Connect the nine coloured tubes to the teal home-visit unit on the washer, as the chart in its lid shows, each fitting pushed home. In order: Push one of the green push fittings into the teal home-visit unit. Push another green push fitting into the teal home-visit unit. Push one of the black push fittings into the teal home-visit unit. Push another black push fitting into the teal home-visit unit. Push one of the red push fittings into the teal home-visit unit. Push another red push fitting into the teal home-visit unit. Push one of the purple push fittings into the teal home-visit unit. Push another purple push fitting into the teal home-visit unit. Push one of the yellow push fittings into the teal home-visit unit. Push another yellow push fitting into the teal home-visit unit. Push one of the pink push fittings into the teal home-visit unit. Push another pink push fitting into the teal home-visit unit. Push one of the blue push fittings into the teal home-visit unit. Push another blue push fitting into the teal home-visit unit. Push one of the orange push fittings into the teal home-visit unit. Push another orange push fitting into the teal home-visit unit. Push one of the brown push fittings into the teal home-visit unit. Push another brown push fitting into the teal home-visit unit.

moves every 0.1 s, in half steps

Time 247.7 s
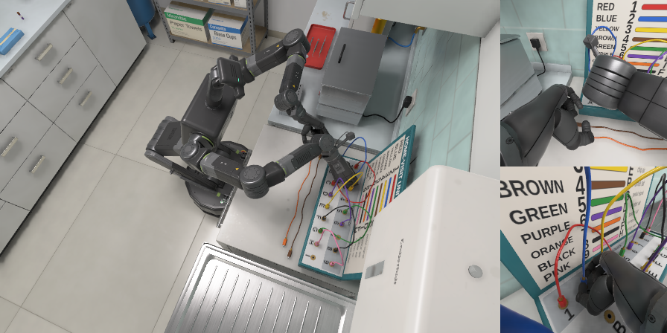C564 R586783372557581509522496402001t518535607i519558609m506546562r490543556l478542551e485743352 L547766402508580441401503490015t518474606i517432608m506456574r490460566l478461559e530731506

hold
hold
hold
hold
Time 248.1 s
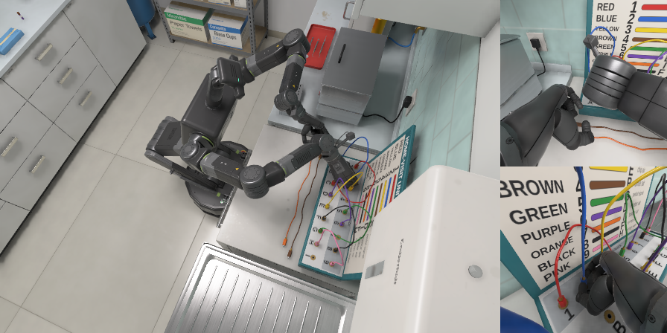C564 R586783372557581509522496402001t518535607i519558609m506546562r490543556l478542551e485743352 L547766402508580441401503490015t518474606i517432608m506456574r490460566l478461559e530731506

R498510500499502512500
R498510500495502526500
R500510502492500534500
R498508502492500536500
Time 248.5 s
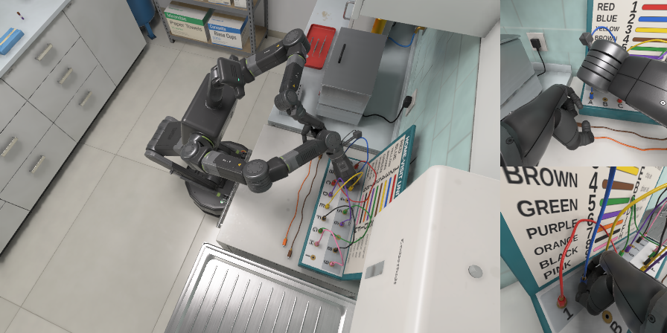C564 R586783372543590506522496403001t519535607i519558609m506546562r490543556l478542551e488743357 L547766402508580441401503490015t518474606i517432608m506456574r490460566l478461559e530731506

R496508500492500536500
R496508500494500534500
R494514500495500524500
R494520500
